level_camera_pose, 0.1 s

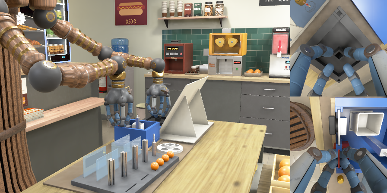R -120 397 1425, 2 100 -1, 35 -1 -94, 4, tips 0 -12 178, 12 0 178, 1 12 178, -12 -1 178. L 72 431 1804, 0 100 0, -38 0 -92, 40, tips 0 30 179, 30 0 179, 0 -30 179, -30 0 179. Base. Camera 493, 0 18 98, 100 1 0
R470599606502600499535499406004t500500500i500500500m500500500r500500500 L518608701500600500462500408040t500500500i500500500m500500500r500500500 B500500500

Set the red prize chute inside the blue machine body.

R470599606502600499535499406000t501517489i474493482m496477485r523504485 L518609700500600500462500408041
